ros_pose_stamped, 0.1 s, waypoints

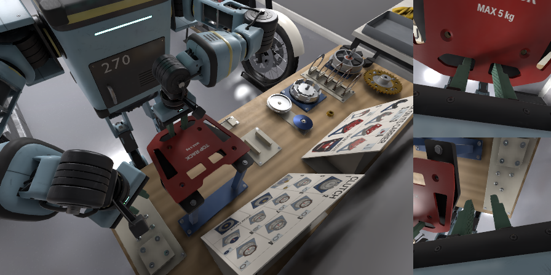R 511 -218 274, -4 21 -98, 34 -92 -21, 29. L 364 -9 227, 3 -1 -100, -1 -100 1, 36. Base. Camera 717 -216 771, -42 39 -82, 63 77 5
right_pose: {position: {x: 0.5107, y: -0.2179, z: 0.2740}, orientation: {x: -0.979, y: -0.172, z: 0.001, w: 0.109}}
right_gripper: {position: 0.0287}
left_pose: {position: {x: 0.3641, y: -0.0095, z: 0.2269}, orientation: {x: 1.000, y: -0.003, z: 0.014, w: 0.003}}
left_gripper: {position: 0.0358}
base: {forward: 0.0000, left: 0.0000, turn_left: 0.000}

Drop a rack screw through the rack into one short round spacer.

right_pose: {position: {x: 0.5325, y: -0.2228, z: 0.2040}, orientation: {x: -0.986, y: -0.152, z: -0.001, w: 0.062}}
left_pose: {position: {x: 0.3627, y: 0.0046, z: 0.2569}, orientation: {x: 1.000, y: -0.003, z: 0.012, w: 0.003}}
base: {forward: 0.0001, left: -0.0005, turn_left: 0.000}
